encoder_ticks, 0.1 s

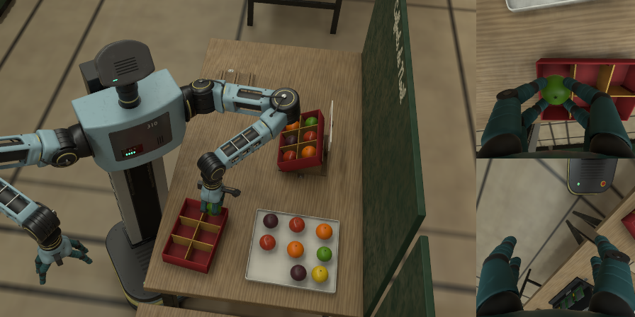R joints -3 119 11 117 -61 83 119, 387 -352 238, 0 0 -100, 0 100 0, 112, tips 19 -66 131, 19 66 131, -19 66 131, -19 -66 131. L joints 103 51 -107 135 -89 79 38, 328 139 105, 0 0 -100, 71 -71 0, 22, tips 19 18 131, 19 -20 131, -19 -18 131, -19 19 131. Torso joints 699. Base. Camera 1198 -250 1581, -54 30 -79, 47 88 1
2011,3400,2170,3375,1351,2993,3397,112,19,-66,131,19,66,131,-19,66,131,-19,-66,131,3220,2626,827,3584,1033,2950,2480,22,19,18,131,19,-20,131,-19,-18,131,-19,19,131,699,0,0,2048

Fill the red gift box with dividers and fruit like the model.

2011,3400,2170,3375,1351,2993,3397,112,19,-66,131,19,66,131,-19,66,131,-19,-66,131,3219,2625,827,3582,1034,2950,2479,7,18,13,129,20,-10,127,-18,-9,128,-18,10,128,699,0,0,2048
